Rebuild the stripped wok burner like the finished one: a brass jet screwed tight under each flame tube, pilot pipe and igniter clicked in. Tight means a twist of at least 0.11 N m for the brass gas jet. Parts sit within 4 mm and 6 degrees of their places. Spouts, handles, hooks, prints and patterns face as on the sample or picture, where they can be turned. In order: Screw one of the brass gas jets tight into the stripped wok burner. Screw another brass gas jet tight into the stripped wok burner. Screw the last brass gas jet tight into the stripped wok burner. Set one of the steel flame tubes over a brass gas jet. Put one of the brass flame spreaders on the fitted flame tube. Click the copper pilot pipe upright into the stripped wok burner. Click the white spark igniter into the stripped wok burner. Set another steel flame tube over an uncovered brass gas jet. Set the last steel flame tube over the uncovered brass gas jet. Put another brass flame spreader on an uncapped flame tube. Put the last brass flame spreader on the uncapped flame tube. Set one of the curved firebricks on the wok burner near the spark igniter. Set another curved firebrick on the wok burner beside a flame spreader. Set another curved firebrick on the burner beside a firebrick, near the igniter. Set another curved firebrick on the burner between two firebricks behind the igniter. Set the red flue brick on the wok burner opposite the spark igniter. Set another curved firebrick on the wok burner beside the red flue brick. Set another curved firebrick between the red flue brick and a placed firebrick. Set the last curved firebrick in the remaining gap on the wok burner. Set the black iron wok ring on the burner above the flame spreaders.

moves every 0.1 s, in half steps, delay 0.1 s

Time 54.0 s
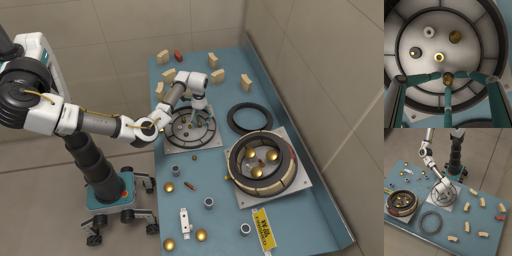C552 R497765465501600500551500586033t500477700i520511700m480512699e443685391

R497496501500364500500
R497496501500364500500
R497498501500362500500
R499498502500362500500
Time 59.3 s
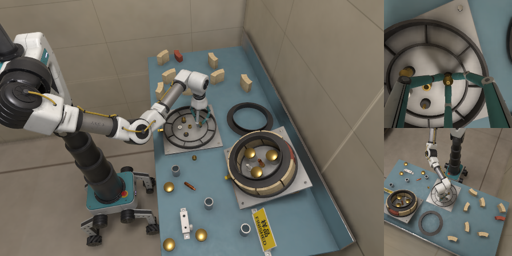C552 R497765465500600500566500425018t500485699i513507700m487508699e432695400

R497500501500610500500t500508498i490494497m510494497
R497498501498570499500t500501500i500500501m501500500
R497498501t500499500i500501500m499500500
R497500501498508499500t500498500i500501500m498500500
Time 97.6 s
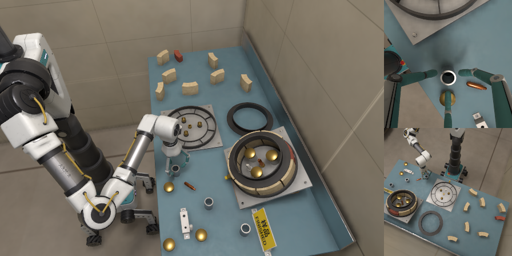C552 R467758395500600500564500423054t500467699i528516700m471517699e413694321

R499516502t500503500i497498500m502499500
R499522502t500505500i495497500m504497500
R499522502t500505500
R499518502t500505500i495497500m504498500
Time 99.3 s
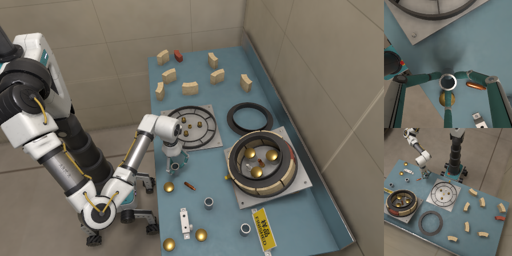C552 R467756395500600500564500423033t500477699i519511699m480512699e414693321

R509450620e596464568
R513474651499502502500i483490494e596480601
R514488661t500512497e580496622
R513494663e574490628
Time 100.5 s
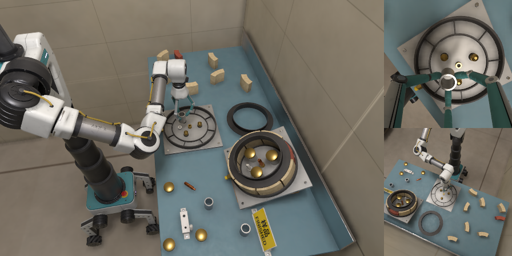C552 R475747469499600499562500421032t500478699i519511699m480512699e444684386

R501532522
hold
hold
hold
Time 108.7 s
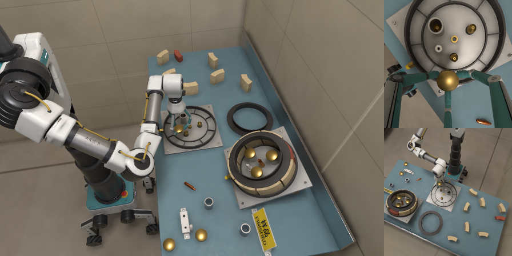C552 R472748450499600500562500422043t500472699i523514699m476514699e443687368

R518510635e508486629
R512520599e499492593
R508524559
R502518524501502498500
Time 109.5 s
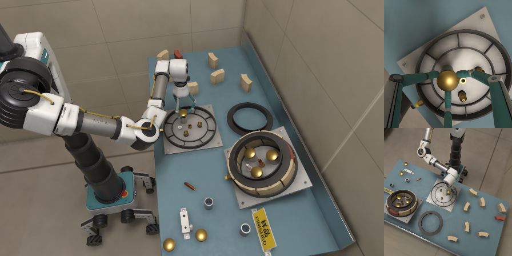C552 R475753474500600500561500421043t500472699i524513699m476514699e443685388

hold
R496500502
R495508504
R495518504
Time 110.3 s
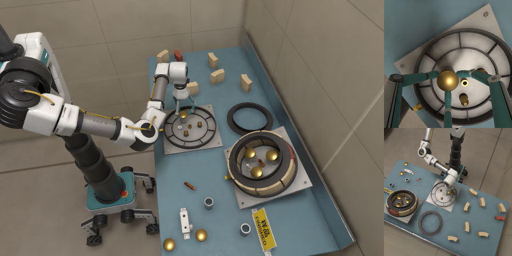C552 R475757474500600500561500421043t500472699i523513699m476514699e442687389

R497500501
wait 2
Rt500505499i492495498m508495498
R499498502t500501500i499500500m500500501
Rt500499500i501501500m499501500
Rt500499500i501501500m499501500
Rt500498500i502501500m499501500
Rt500497500i502501500m498501500
Rt500495500i505503500m495503500
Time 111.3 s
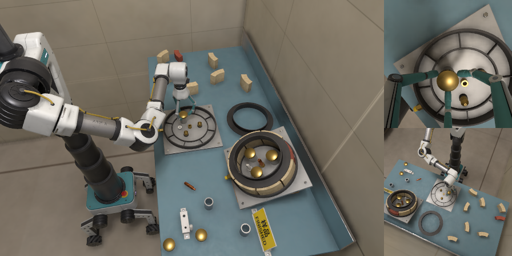C552 R475757474501600500561500421048t500469699i526515699m474515699e442687388

hold
hold
R497482501
R497466498498498499500t500499501
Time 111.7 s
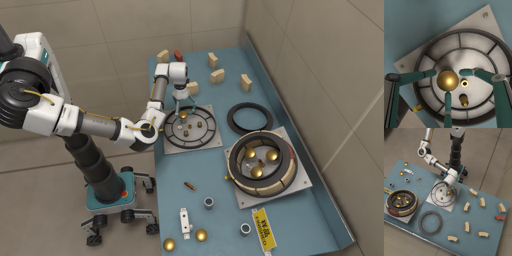C552 R475756474500600500561500421058t500465699i530517699m469518699e442687388

R498444480496490495500
R499436455492480490500t500502500i498499500m502499500e524474461
R499450413484464483500t500508500i493496500m507496500e525474429
R501472376476452478500t500512500i490494500m510494500e522474403
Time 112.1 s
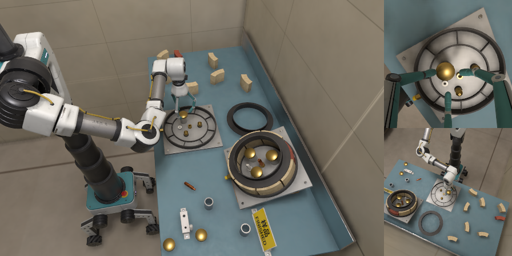C552 R476748469504600498567495426057t500465699i530517699m470517699e444685385

R500490355470442477500t500512500i490494500m510494500e515474387
R500498347466440479500t500503499i497498499m503498499e510472384
R501500346462440481500t500507498i491495498m509495498e505468388
R501500346459440482500t500503500i498499500m503498500e501464391
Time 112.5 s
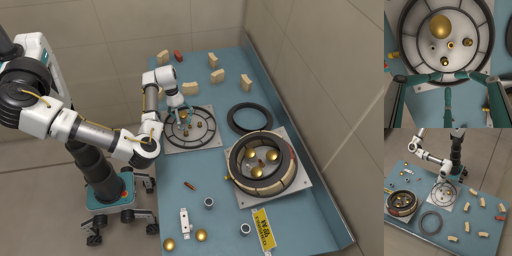C552 R477746440523596483587472459032t500477699i519511699m481511699e447679362

R501502346456442485500t500504499i495498499m505497499e496460395
R501502346453442485500t500498501i502501501m499501501e492458399
R501502348451446489500t500501500i498499500m502499500e487458403
R501502348450448490500t500505499i493496498m507496498e481458404
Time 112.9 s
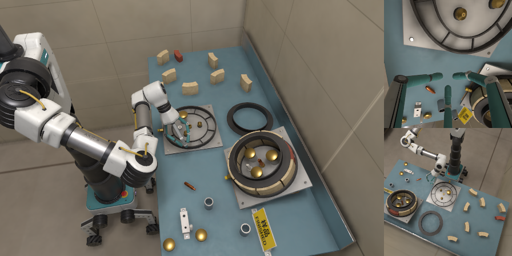C552 R479746415538588471591459496026t500480699i516509699m484509699e446674348

R502502347447450491500t500499500i500500501m500499500e478458409
R502506351446452493500t500498501i503502501m497502501e475460414
R500526378454462495500
R499550413466474498500t500500501m497502501
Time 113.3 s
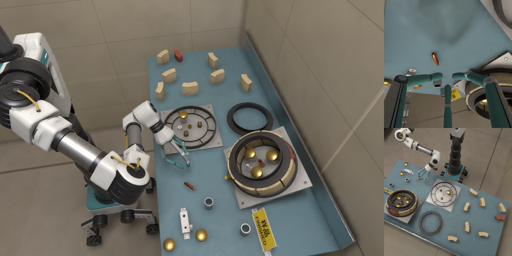C552 R480746388553575460584459536025t500480699i516509699m484509699e443667332

R499576452479486499500
R500590481e489532510
R499582497e496530518
R499562502
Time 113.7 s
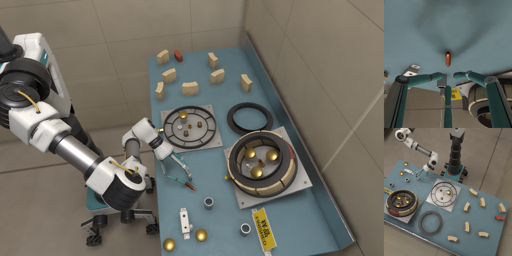C552 R481759379557569456580464548027t500480700i517510699m483510699e440669328

R498534503
hold
R497502501
hold
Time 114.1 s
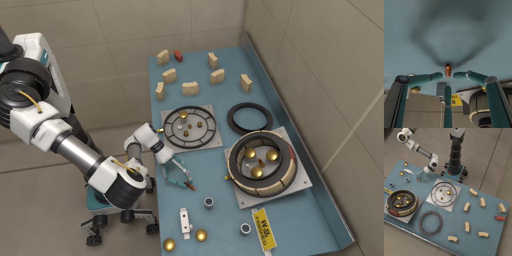C552 R481765379557569456580464548027t500480700i517510699m483510699e439672331

hold
R499506502
R499518502
R499526502
R499528502t500503500i498499500m502499500
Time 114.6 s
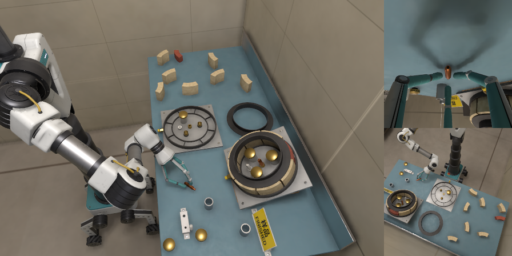C552 R481768379557569456580464547027t500480700i517510699m483510699e439674332

R499520502t500505500i496498500m504498500
R497512501501500498500t500505500
Rt500504500i496498500m504498500
Rt500500501i501499500m504498500
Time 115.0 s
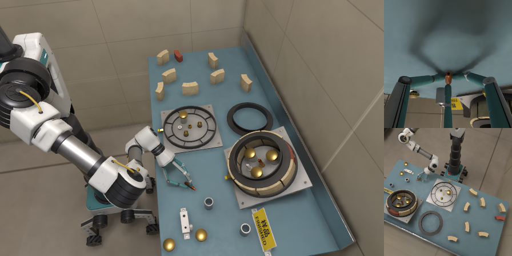C552 R481770379557569456580463547018t500486699i514509699m486508699e439675332

R499504502t500498500i501499500m504498500
Rm504498500
Rm504497500
Rt500502500i497497499m503498499
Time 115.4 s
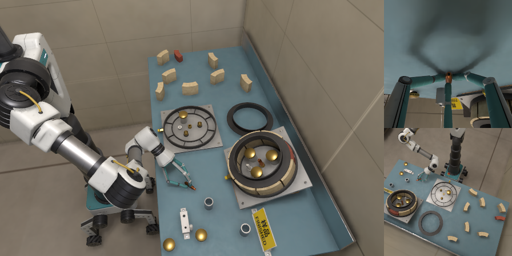C552 R481771379558569456580463547015t500487698i513509699m490506700e438675332

R497502501501498503500t500506498i492494497m508495496
hold
R497502501m510494496
Rt500505499
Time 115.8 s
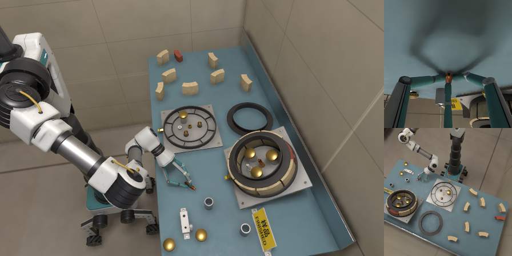C552 R481771379558569457580464548013t500488698i512509699m489506699e438675332

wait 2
R497490501500502500500
R496472502
R498440508503504499500e507472485
R500412516507506497500t500504499i495496498m502499499e510460480
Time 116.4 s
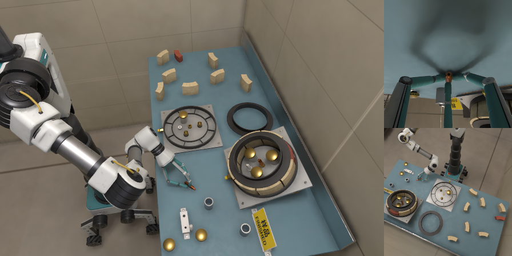C552 R481769379557569456580464547011t500488699i512509699m492504698e438675332

R501398540520508503500e510454476
R504404563534512509500e508454475
R507426591551516520500i495495498e505462477
R509452611562518529500e503470483
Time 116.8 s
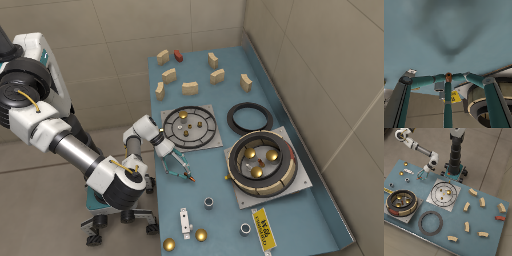C552 R481755385554575462583460540012t500488699i512509699m492505698e440668328

R512472627568520535500e504480490
R511484636570520536500e504490498
R512490638568522539500t500505499i494494498m504497499e505498508
R512494638567522541500t500506498i493494497m505497498e504506512
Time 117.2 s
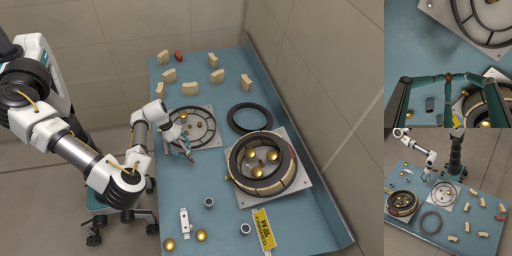C552 R482750407536593489593466515012t500488699i513509699m492505698e441664328

R513494639566524545500i493493497m505496498e506512520
R513498639563524546500t500507498m505497498
R513498639559522545500
R511504636554520545500
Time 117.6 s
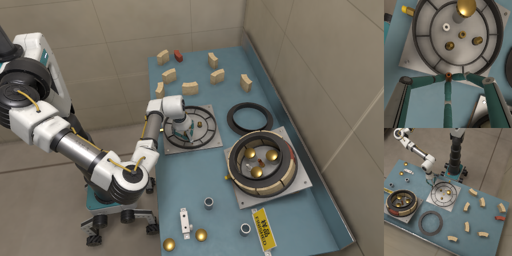C552 R483750436508596527599494490011t500488699i513508699m492504698e444667334

R510512618548518544500
R509520597543516540500
R505524564532510529500
R501524536520506517500t500504499i495495498m501499500
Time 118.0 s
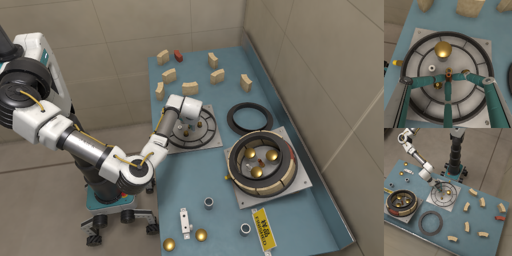C552 R484752458489584553595524482011t500488699i513508699m492504698e444675344

R498516515
hold
Ri496494498m502498499
hold
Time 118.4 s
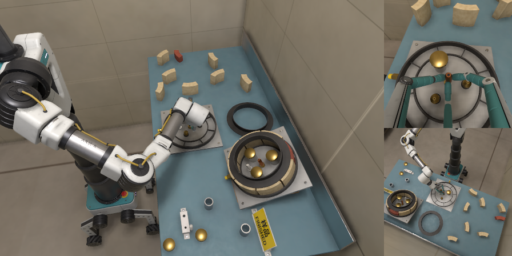C552 R484754461486580558594530482012t500488699i513508699m492505699e444677345

hold
hold
R496502502502500504500
R495504501505500508500e502498504
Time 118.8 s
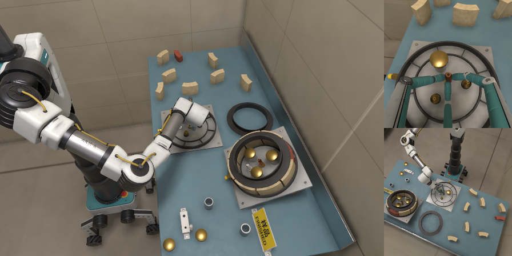C552 R484754461486580558594529482012t500488699i513508699m492504699e444677345

R495506501
R497506501
R496512502
R496518502
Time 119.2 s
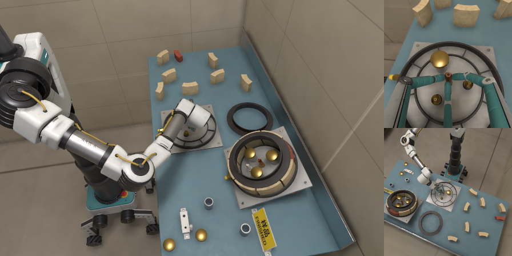C552 R484756461483578560593533483012t500488699i513508699m492504699e444677345

R496524502499500502500
R497524501
R497518501
Rt500505498i495495498m501499500
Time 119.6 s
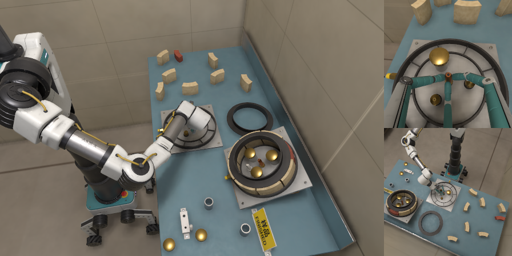C552 R483760461483578559593534483012t500488699i513508699m492504699e443678347

hold
Rt500506498i494495498m501499500
Rt500507498i493494498m503498499
Ri492494497m504497498
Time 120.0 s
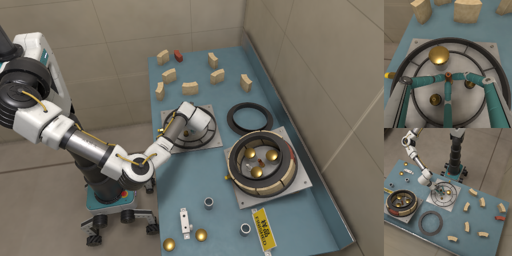C552 R484760461483578560593534483012t500488699i513508699m492504699e443679347

Rt500504499i496497499m502499500
R497500501500502500500t500499500i500500499m499500500
Ri501501500m498501500
R497500501500500500500t500498500i501501500m498501500
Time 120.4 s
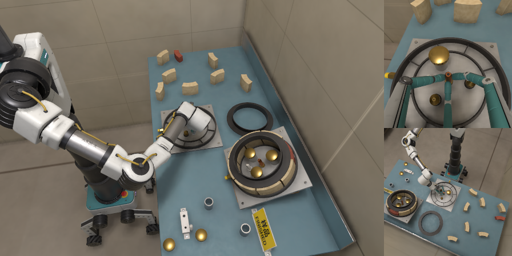C552 R484760461483578560592534482013t500486699i514508699m492504699e443679347

R498498503497498498500t500498500i502501500m497502500
R497496505493496496500t500497500i502501500m497502500
R496494507485492491500t500493500i506503500m491505500
R496490510476488485500i504503500
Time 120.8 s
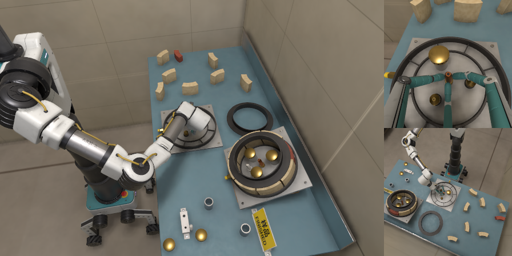C552 R483761461483580558593532483019t500484699i516509699m489506699e444678348

R494488513466484479500i502501501m493504501
R494486517458480477500
R493486519453478474500
R495484520450476474500t500499501
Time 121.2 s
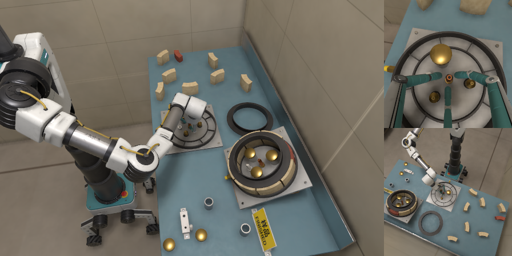C552 R483760462488591539598518487031t500478699i519511700m481511699e449673357

R494486517451476477500
R495488516453478481500e528460599
R496490514462482486500
R498492511471486489500
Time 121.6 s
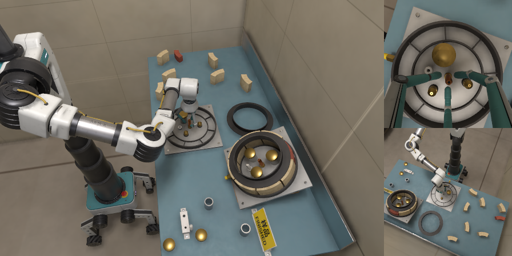C552 R483759463496599514600504497032t500477700i519511700m481511700e453668369

R497494505483492494500
hold
hold
hold
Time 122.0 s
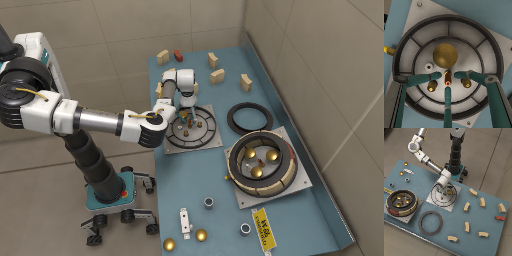C552 R483758463500600500600500503032t500477700i519511700m481511700e455665378

Rt500506500i495497500m505498500
hold
Rt500506500i495497500m505498500
R499498502500502500500t500506500i495497500m504497500
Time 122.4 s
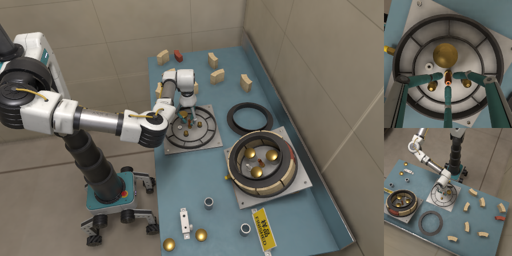C552 R483758463500600500600500503022t500483700i515508700m485509700e455665378

Rt500506500i495497500m504497500
Rt500506500i495497500m504497500
Rt500501499i499499499m505497500
Rt500503498i496498498m502499499
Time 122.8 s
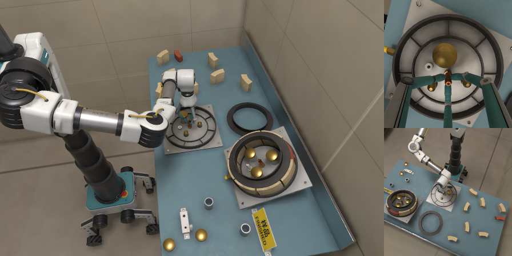C552 R484758463500600500600500502013t500488700i511507701m488507700e455665378

R497500501t500510496i487493494m510494495
R496504502t500519493i477487490m519489490
R496510502t500522491i472483486m526485487
R497514501i473483487
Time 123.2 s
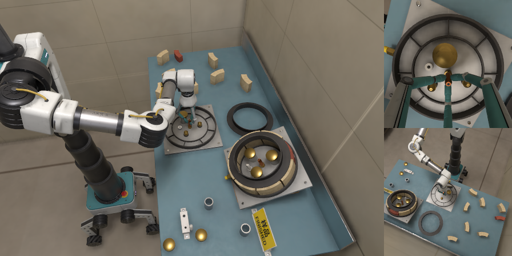C552 R483758463500600500600500502010t500490699i510506699m490506699e455665378

R497520501t500524491i470481485m529483486
R497524501t500526489i467479482m533481483
R497528501t500529487i464477479m536479480
R498528499i464478480
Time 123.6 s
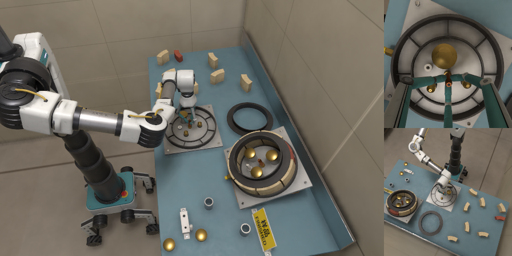C552 R483759463501600501600499502009t500490698i509506699m490506698e455666379

hold
Rm536480481
hold
hold
